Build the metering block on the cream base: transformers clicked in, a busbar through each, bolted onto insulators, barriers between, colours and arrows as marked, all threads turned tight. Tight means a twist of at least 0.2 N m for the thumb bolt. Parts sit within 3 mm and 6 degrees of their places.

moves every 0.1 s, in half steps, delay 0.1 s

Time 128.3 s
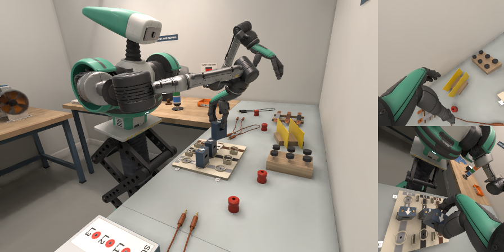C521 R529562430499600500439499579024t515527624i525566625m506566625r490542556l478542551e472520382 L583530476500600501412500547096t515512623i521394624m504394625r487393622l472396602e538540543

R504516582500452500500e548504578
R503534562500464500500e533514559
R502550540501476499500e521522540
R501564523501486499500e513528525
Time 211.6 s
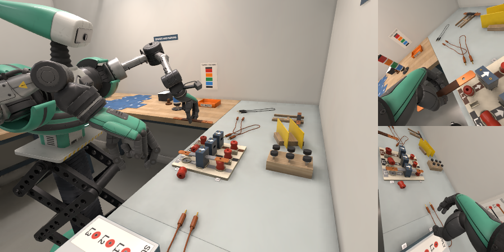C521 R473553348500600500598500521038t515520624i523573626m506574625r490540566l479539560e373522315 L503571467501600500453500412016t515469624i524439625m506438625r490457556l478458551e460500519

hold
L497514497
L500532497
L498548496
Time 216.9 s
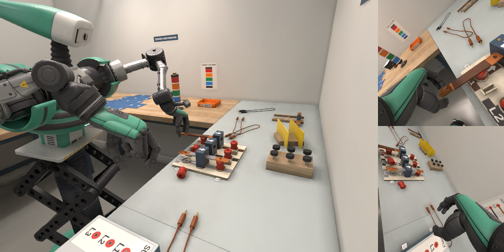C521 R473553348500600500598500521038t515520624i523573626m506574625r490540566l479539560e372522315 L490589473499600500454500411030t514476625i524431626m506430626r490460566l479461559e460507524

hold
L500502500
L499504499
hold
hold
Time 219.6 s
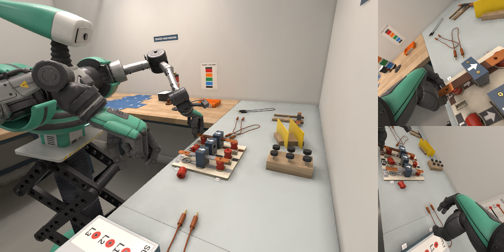C521 R473553348500600500598500521038t515520624i523573626m506574625r490540566l479539560e372522315 L508588463499600499453499412016t515469624i523438625m506438625r490458556l478459551e464509513

hold
hold
hold
Lt501491498i500505499m500504499
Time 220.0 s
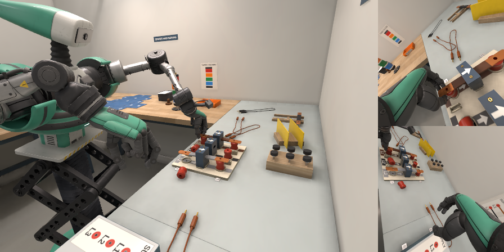C521 R473553348500600500598500521038t515520624i523573626m506574625r490540566l479539560e372522315 L511588462499600499453499412016t515469624i523438625m506438625r490457556l478459551e465510510

Lt501496499i500502499m500502499
Lt500501500i500499500m500499500
Lt500501500
Lt500502500i500498500m500498500
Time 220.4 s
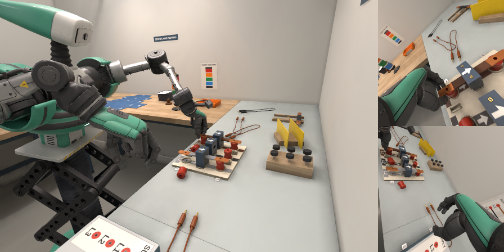C521 R473553348500600500598500521038t515520624i523573626m506574625r490540566l479539560e372522315 L511588462499600499453499412017t515470624i524438625m506437625r490457556l478459551e465510510

Lt500502500i500498500m500498500
Lt500504500i500495500m500495500
Lt500504500i500495500r500501502l501502503
Lm500496500r500502506l500502505
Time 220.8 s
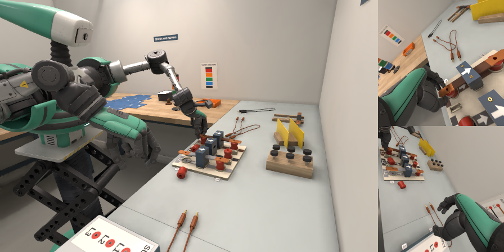C521 R473553348500600500598500521038t515520624i523573626m506574625r490540566l479539560e372522315 L511588462499600499453499412023t515472624i523435625m506435625r490457556l478459551e465510510

Lr500502504l500501504
L500498500r500502506l500500502
L500480500r500501505l501500502
L500456500e493472505
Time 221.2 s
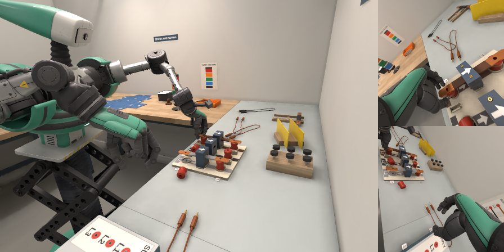C521 R473553348500600500598500521038t515520624i523573626m506574625r490540566l479539560e372522315 L511588462499600499453499412029t515475624i524431625m506431625r490459561l478460555e465510510

L499432501l500500502
L499418501r500500502l500500502
L500424500r500500501
L500440500l500500502
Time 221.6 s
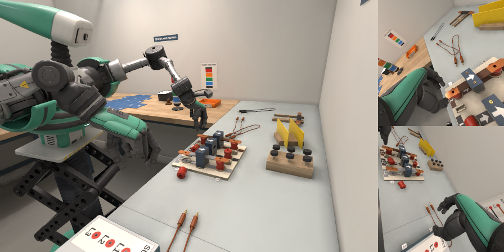C521 R473553348500600500598500521038t515520624i523573626m506574625r490540566l479539560e373522315 L511576462499600499453499412030t515475624i524431625m506431625r490460565l478461557e463503512

L500466500
L500484500l501500501
hold
hold
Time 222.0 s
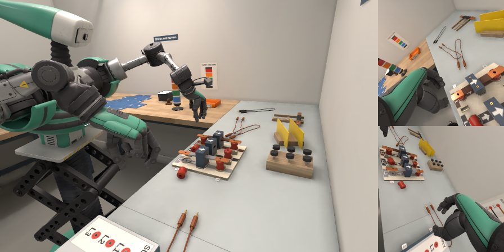C521 R473553348500600500598500521038t515520624i523573626m506574625r490540566l479539560e373522315 L511568462499600499453499412030t515475624i524431625m506431625r490460566l478461559e462500513

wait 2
B501502498
B503507491
B507516479
B512527465
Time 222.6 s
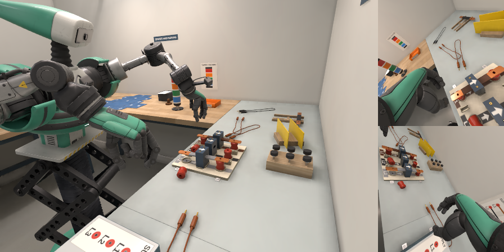C521 R473553348500600500598500520038t515520624i523573626m506574625r490540566l479539560e372522316 L512567461499600499452499412030t515475624i524431625m506431625r490460566l479461559e463500513

L503502505500500500500 B517536453
B521544442
B525550433
B528555426
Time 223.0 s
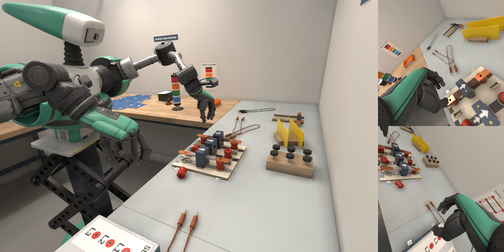C521 R468553349500600500600500508038t515520624i523573626m506574625r490540566l479539560e364522329 L521568456499600499442499419030t515475624i524431625m506431625r490460566l479461559e479500513

B530558422
B530559419
B531560419
B530558421
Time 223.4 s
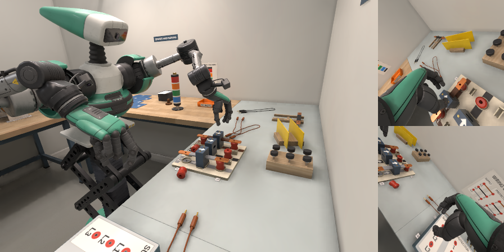C521 R461553351500600500599500486038t515520624i523573626m506574625r490540566l479539560e355522354 L536568444499600499426499433030t515475624i524431625m506431625r490460566l479461559e507500509

B528555425
B525550432
B522544441
B517537451
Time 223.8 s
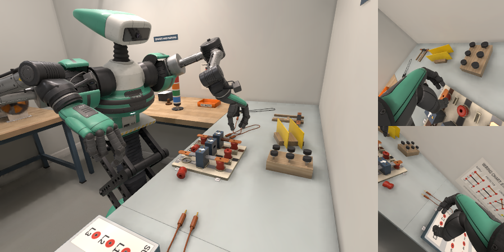C521 R454553354500600500594500465038t515520624i523573626m506574625r490540566l479539560e351522380 L548568429499600500413499451030t515475624i524431625m506431625r490460566l479461559e533500499

B513528462
L496498499 B508518475
B504508489
hold
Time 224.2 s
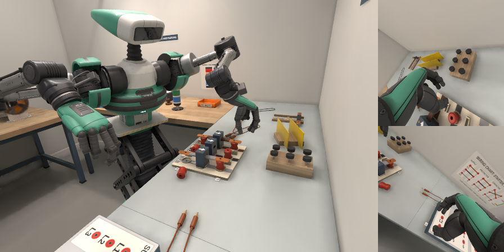C521 R451553357500600500589500455038t515520624i523573626m506574625r490540566l479539560e351522394 L553568421499600500408499461030t515475624i524431625m506431625r490460566l479461559e546500491

hold
hold
hold
hold
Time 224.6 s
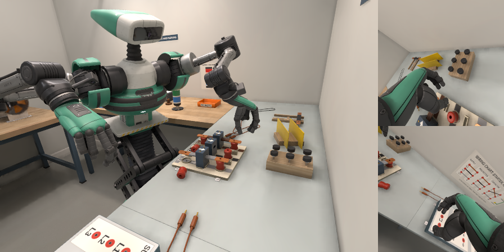C521 R450553356500600500589500454038t515520624i523573626m506574625r490540566l479539560e351522394 L552568420499600500408499461030t515475624i524431625m506431625r490460566l479461559e546500491

hold
hold
L494502497500514500500
L491506495500530500500
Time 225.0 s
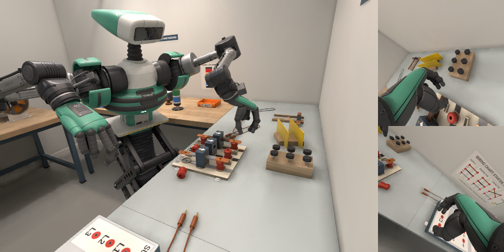C521 R451553356500600500589500454038t515520624i523573626m506574625r490540566l479539560e352522394 L552568420499600500408499461030t515475624i524431625m506431625r490460566l479461559e546500491

L485508492500548500500
L481510488500560500500
L479512487500566500500e510494531
L478514486500570500500
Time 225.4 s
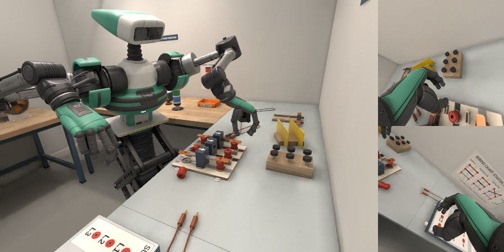C521 R451553356500600500589500454038t515520624i523573626m506574625r490540566l479539560e352522394 L549569418499600500400499491030t515475624i524431625m506431625r490460566l479461559e548501495

L478514486500570500500
L477514487500570500500
L478514488499570499500e513508539
L479514487497572500500e514510542
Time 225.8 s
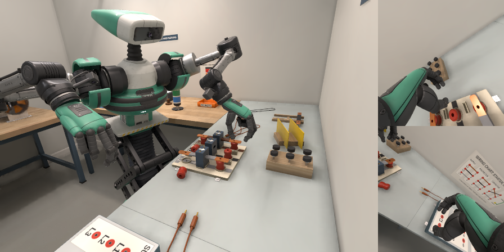C521 R451553356500600500589500454038t515520624i523573626m506574625r490540566l479539560e352522394 L545572415499600501408499539030t515475624i524431625m506431625r490460566l479461559e551501502

L479514487499572501500e512512538
L479514487500570500500e512516532
L479514487500570500500e510512528
L477516487500570500500
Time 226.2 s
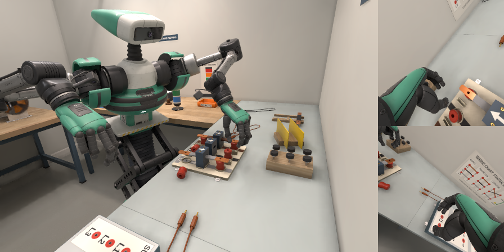C521 R451553356500600500589500454038t515520624i523573626m506574625r490540566l479539560e352522394 L541575412500600501439500579030t515475624i524431625m506431625r490460566l479461559e553503509

L478514486499570501500
L478514486499570501500
L479514487499570501500
L479514487500570500500
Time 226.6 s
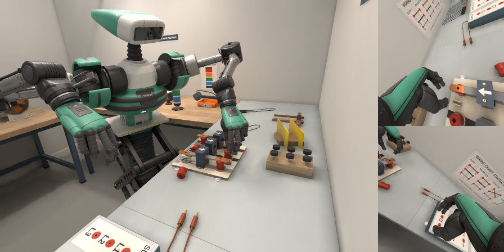C521 R451553356500600500589500454038t515520624i523573626m506574625r490540566l479539560e352522394 L536579410500600501484500599030t515475624i524431625m506431625r490460566l479461559e554506512

L481514485500568500500
L482512487500564500500
L487508491499552501500
L488506495499536501500e499520483
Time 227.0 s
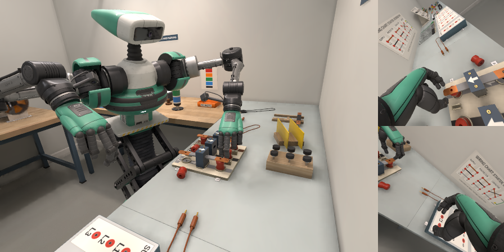C521 R451553356500600500589500454038t515520624i523573626m506574625r490540566l479539560e352522394 L532581407500600500531500595030t515475624i524431625m506431625r490460566l479461559e555513509

L494504497500520500500e500510492
L497500500
hold
hold
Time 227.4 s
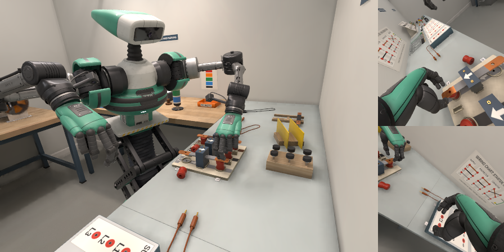C521 R451553356500600500589500454038t515520624i523573626m506574625r490540566l479539560e352523394 L530582406500600500547500588030t515475624i524431625m506431625r490460566l479461559e555516507

L503510500
L505522497500498500500
L505528497
L505524497497498500500
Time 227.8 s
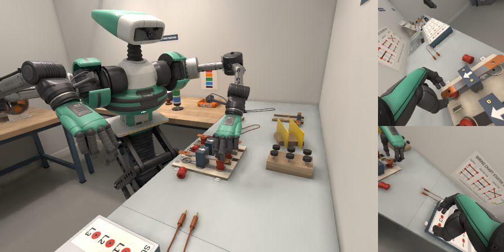C521 R451553356500600500589500454038t515520624i523573626m506574625r490540566l479539560e352523394 L531584406500600500546500589030t515475624i524431625m506431625r490460566l479461559e555517506

L503514500497498500500
L501506501
hold
hold
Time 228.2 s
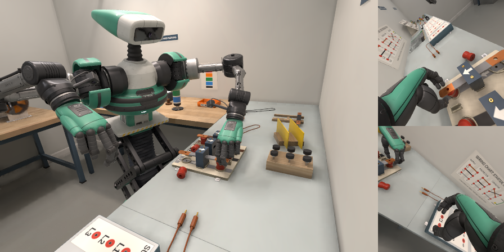C521 R451553356500600500589500454038t515520624i523573626m506574625r490540566l479539560e352523394 L532588405500600499545501589030t515475624i524431625m506431625r490460566l479461559e555519506

Lt500495500i500504500m500505500
hold
Li500504500
Lt500496500i500504500m500505500
Lt500496500i500504500
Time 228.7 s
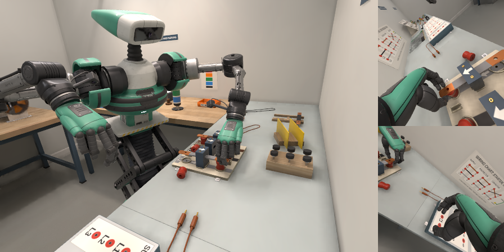C521 R451553356500600500589500454038t515520624i523573626m506574625r490540566l479539560e352523394 L532588405500600499545501589021t515471624i524435625m506435625r490460566l479461559e555519506

Lt500499500i500502500m500501500
Lt501497499m500501499
Lt501492497i499502499m500503498r500500497l500500498
Lt501489497i499503499m500504498
Lr500500497l501500497
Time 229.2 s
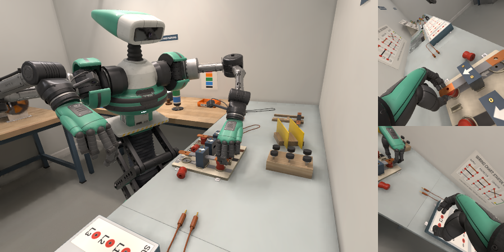C521 R451553356500600500589500454038t515520624i523573626m506574625r490540566l479539560e352523394 L532588405500600499545501589017t515469624i523437625m506437625r490460565l479461558e555519506

L505498497i500505498m500505498r500500497
L515494492501502499500m500506498r500500497l501500498
L523494486r500500497l500500498
L527496484i499505499r500500497l500500498
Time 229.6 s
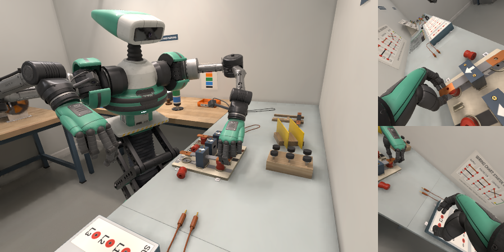C521 R451553356500600500589500454038t515520624i523573626m506574625r490540566l479539560e352523394 L534587404501600500546500589016t515468624i524438625m506438625r490460561l479460556e555519506

L530500484e496504486
L533500484t500490497i499504499r500499497l500499498e496506483
L533498484e496508483
L530500484e496510483
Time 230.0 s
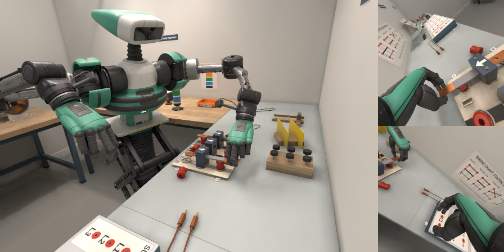C521 R451553356500600500589500454038t515520624i523573626m506574625r490540566l479539560e352522394 L540587401500600500546500589016t515468624i523438625m506438625r490460558l479460553e554520503

L533498484r499499499l500499498e495506485
L532500483e495508482
L530500484e495508482
L529502486r500499499e495510479
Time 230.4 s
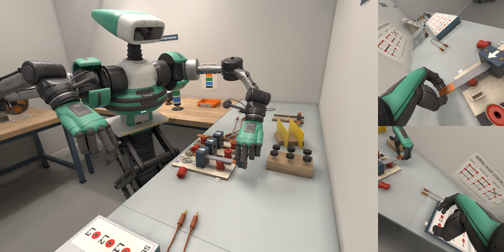C521 R451553356500600500589500454038t515520624i523573626m506574625r490540566l479539560e352522394 L546587397500600500546500589016t515468624i523438625m506438625r490459557l478459551e553522499

L523498489e495506485
L512498495e497504492
Le500500497
hold
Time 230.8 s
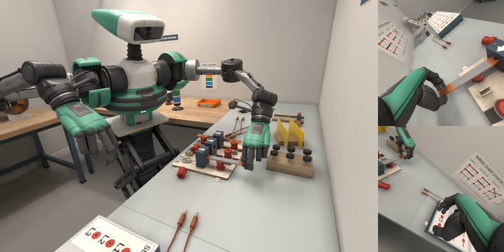C521 R451553356500600500589500454038t515520624i523573626m506574625r490540566l479539560e352522394 L550587396500600500546500589016t515468624i523438625m506438625r490458556l478459551e552524497

hold
R514506520503498497500i500499500m500499500
R527514545505496494500
R544524571507494490500
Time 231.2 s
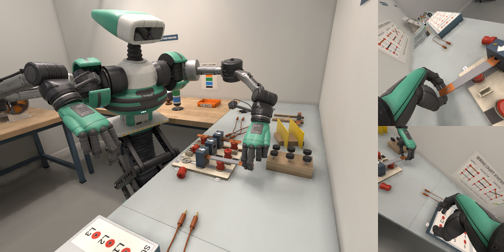C521 R453554359501600501589499455038t515520624i523573626m506573625r490540566l479539560e352522394 L550587395501600500546500589016t515468624i523438625m506438625r490458556l478459551e552524497

R554530586509494487500t500501500
R562536599513492485500
R564538603513492485500
R565538604513492485500
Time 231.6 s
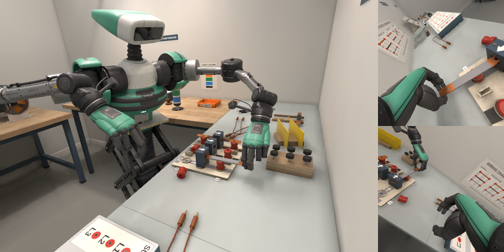C521 R464560377510599509591494460037t515521624i523573626m506573625r490540566l479539560e353522393 L550587396501600500546500589016t515468624i523438625m506438625r490458556l478459551e553524497

R565538604513492485500
R566536603513490485500
R566536603513492485500e560492460
R565538601513492485500e570490458 L500500500
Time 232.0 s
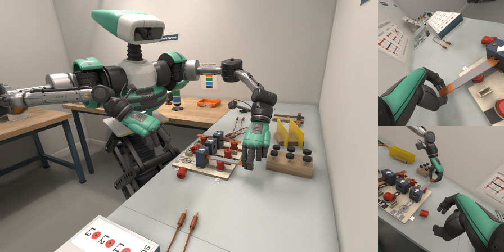C521 R478568398519596519593489465037t515521624i523573626m506573625r490540566l479539560e361521387 L550587396501600500546500589016t515468624i523438625m506438625r490458556l478459551e553524497

R564538603513492485500
R566538603513492485500
R566536603513492485500
R563536597513492485500
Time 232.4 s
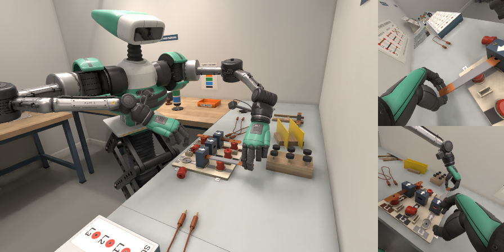C521 R492575420526592529593483469037t515521624i523573626m506573625r490540566l479539560e378521378 L550587396501600500546500589016t515468624i523438625m506438625r490458556l478459551e553524497

R559534590514492488500
R545530567509496490500
R529526542507498493500e545534500
R514516518e520516502
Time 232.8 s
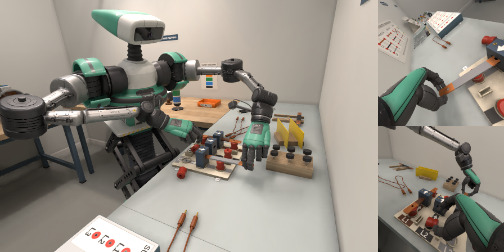C521 R503582437531587538593479472037t515521624i523573626m506573625r490540566l479539560e397531374 L551588396501600500546500589016t515468624i523438625m506438625r490458556l478459551e553524497

hold
hold
hold
hold
hold
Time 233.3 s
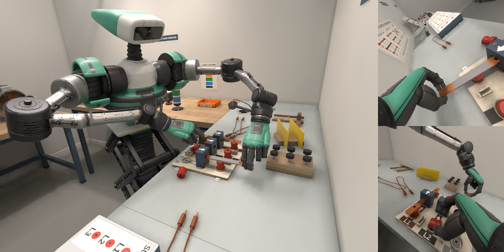C521 R504583438532586539593478472037t515521624i523573626m506573625r490540566l479539560e399533375 L550588396501600500546500589016t515468624i523438625m506438625r490458556l478459551e552524497

R500516497
R501532496
R501540496
R501536499
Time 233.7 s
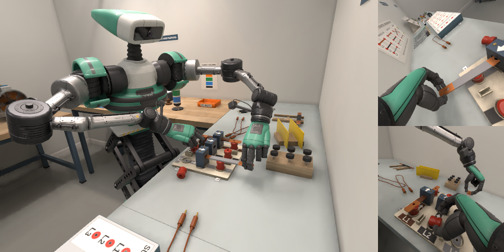C521 R504588437532586539593478472037t515521624i523573626m506573625r490540566l479539560e399535375 L550588396501600500546500589016t515468624i523438625m506438625r490458556l478459551e552524497

R500524500m500501500
R501516499
hold
Rm500502500
